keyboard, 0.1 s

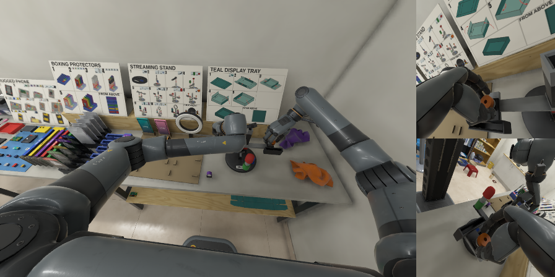R 318 528 423, 0 100 0, -94 0 -33, 30, tips 17 23 123, 26 70 125, 6 70 125, -13 40 67. L 69 528 445, 0 100 0, 38 0 -92, 30, tips 17 -24 124, 26 -70 124, 6 -70 125, -13 -40 66. Head 6 50. Camera 707, 0 77 64, 100 0 0

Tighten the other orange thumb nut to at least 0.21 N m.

R> r1 e4 x21 thumb 0 -3 0 L> s1 e4 x21 thumb 0 3 -1 index 0 2 -1
